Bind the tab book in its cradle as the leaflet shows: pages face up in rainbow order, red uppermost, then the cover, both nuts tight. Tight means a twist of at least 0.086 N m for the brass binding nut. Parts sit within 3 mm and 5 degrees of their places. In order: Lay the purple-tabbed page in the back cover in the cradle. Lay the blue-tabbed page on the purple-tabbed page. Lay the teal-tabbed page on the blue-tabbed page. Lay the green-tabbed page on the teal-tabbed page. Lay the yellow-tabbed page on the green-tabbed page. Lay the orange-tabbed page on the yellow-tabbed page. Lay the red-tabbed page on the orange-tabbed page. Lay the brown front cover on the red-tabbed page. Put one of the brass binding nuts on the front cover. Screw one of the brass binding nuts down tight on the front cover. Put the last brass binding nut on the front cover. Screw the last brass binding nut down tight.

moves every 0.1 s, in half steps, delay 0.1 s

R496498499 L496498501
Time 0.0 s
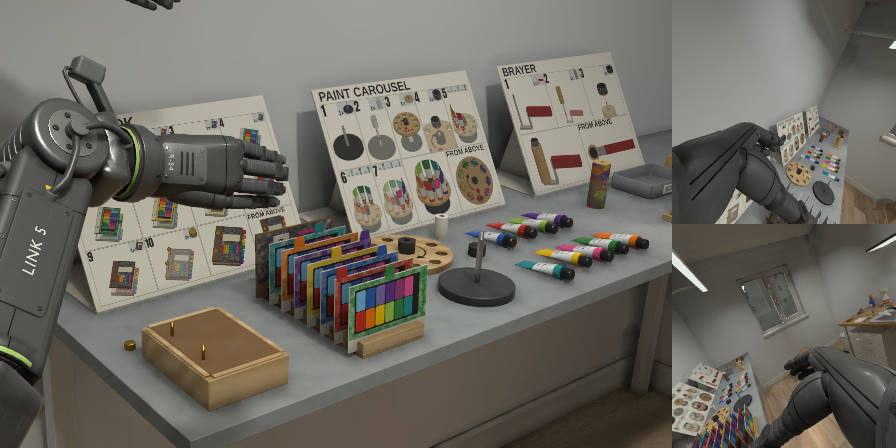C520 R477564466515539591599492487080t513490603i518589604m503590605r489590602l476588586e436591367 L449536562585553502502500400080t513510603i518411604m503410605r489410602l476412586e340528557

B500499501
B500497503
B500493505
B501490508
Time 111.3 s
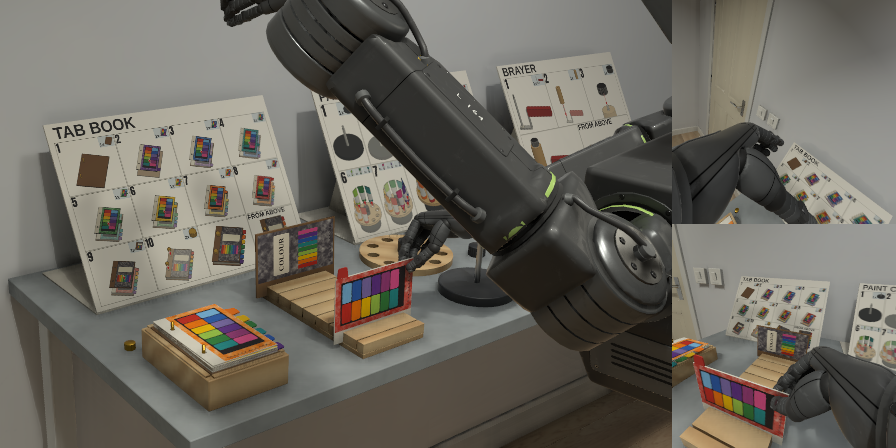C520 R534633576446579470438488578000t513532604i518544606m504545605r489544603l477546592e641577589 L480536556486553584599500517080t513510603i518411604m503410605r489410602l476412586e502528449

Rt501512495i499493497m500498498r500496499l500496500
Rt503525487i499486493m500496496
Rt505534479i498480489m500493495
Rt505531481i500480489
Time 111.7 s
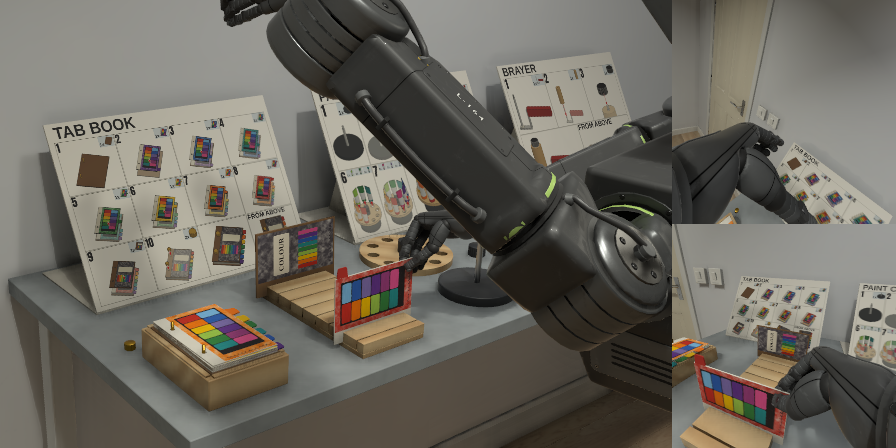C520 R534633576446579470438488578000t512536603i514544605m504544604r490540602l477542592e641577589 L480536556486553584599500517080t513510603i518411604m503410605r489410602l476412586e502528449

R501494498i502478488m501491495r500499500l500499499
R500468500
R496440499t504529482
R486414492
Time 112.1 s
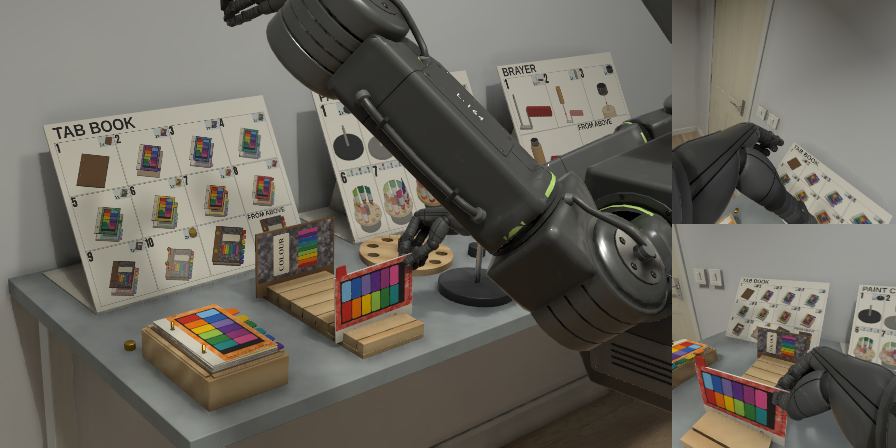C520 R533630576446579470439487578000t513536603i517544606m505544604r490539602l477541591e641577589 L480536556486553584599500517080t513510603i518411604m503410605r489410602l476412586e502528449

R474406481498500501500
R465420470491506502500
R460444464483514502500
R458468462475522502500
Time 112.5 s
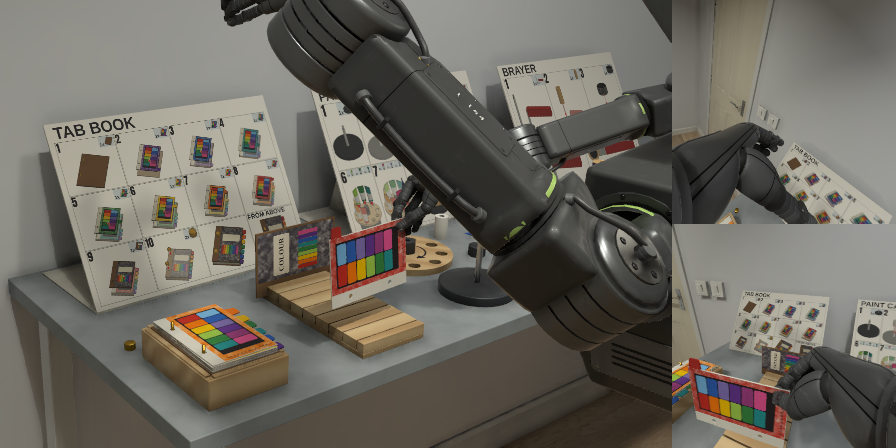C520 R529616573445577469440490580000t513536603i517544605m505544604r490539602l477541591e639570589 L480536556486553584599500517080t513510603i518411604m503410605r489410602l476412586e502528449

R462488463468528502500
R465498462466530503500
R467500462465532505500
R467500462465532505500
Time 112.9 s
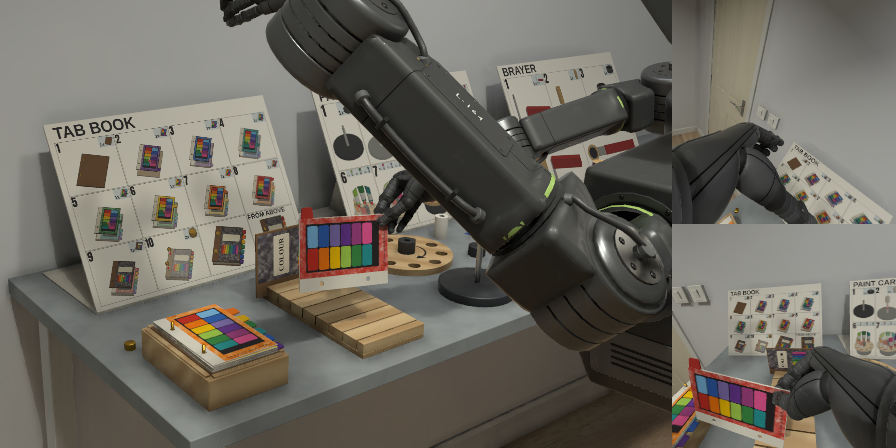C520 R522613567438570465455505589000t513536603i517544605m505544604r490539602l477541591e629569590 L480536556486553584599500517080t513510603i518411604m503410605r489410602l476412586e502528449

R467500462465532505500
R467500462466532503500
R467502462464530503500
R467502460464530503500e440506490
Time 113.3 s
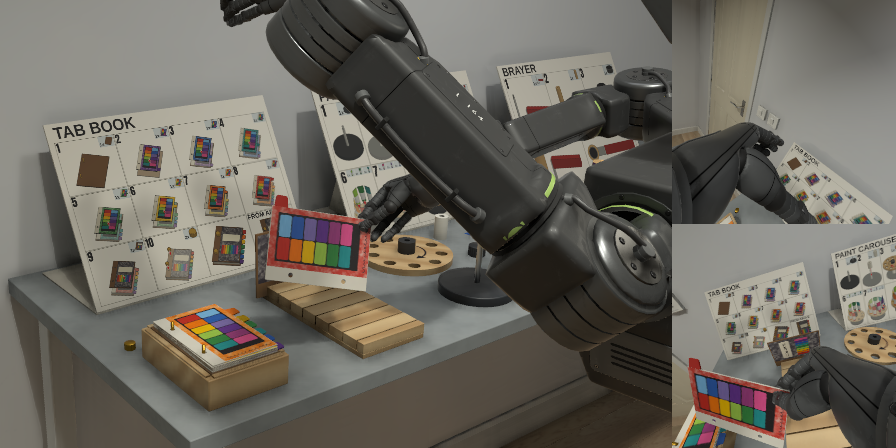C520 R515613560429561464473524593000t513536603i517544605m505544604r490539602l477541591e619571589 L480536556486553584599500517080t513510603i518411604m503410605r489410602l476412586e502527449

R467500460465532505500e439508488
R467502460466532503500
R465502460466532503500
R465506462466532503500t503528483
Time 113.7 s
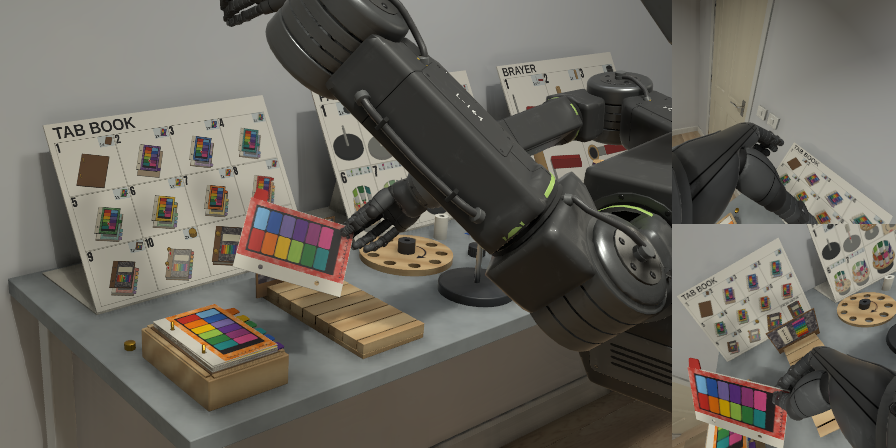C520 R508613554421551466490544589000t513536603i517544605m505544604r490539602l477541591e609573588 L480536556486553584599500517080t513510603i518411604m503410605r489410602l476412586e502527449

R465510460465530505500
R465514460465530505500
R466518458464532505500e444514477
R464520457464532503500e441506472
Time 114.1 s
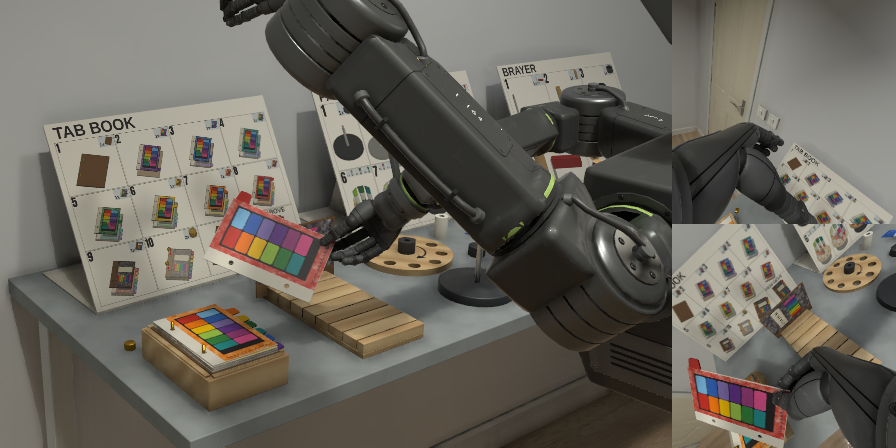C520 R502615547414542472505562578000t513536603i517544605m505544604r489539602l477541591e599577584 L480536556486553584599500517080t513510603i518411604m503410605r489410602l476412586e502527449

R464524457466532503500e444514471
R462528457466530503500e446522469
R462532457466530503500e447512467
R462536457464532503500e446516463
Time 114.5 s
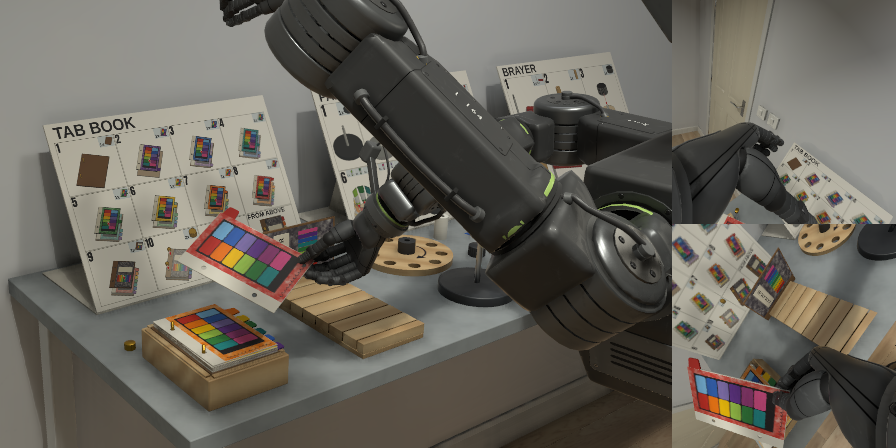C520 R494620540408535481517578560000t513536603i517544605m505544604r489539602l477541591e588580579 L480536556486553584599500517080t513510603i518411604m503410605r489410602l476412586e502527449

R462536457464532503500
R464536455465532505500
R466536458465530505500
R475540469470526504500i498477487
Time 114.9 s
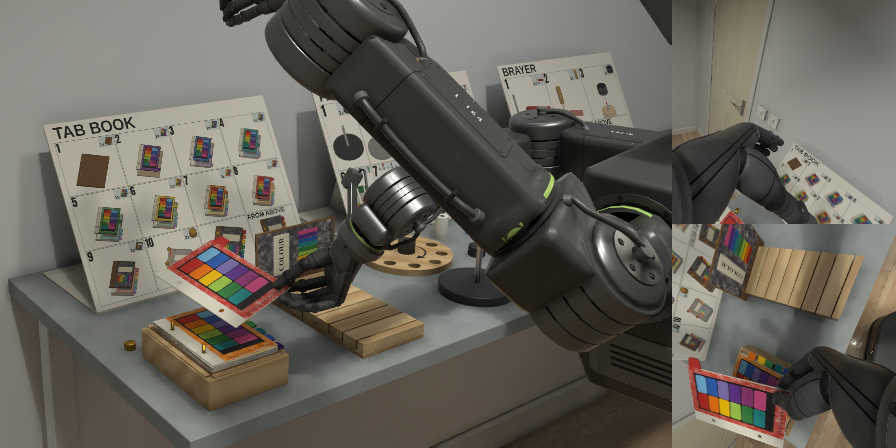C520 R487626533405530492525589538000t513536603i517544605m505544604r490539602l477541591e579584572 L480536556486553584599500517080t513510603i518411604m503410605r489410602l476412586e502528449

R486542482474522504500
R496534491483516502500
R501522496489510501500
hold
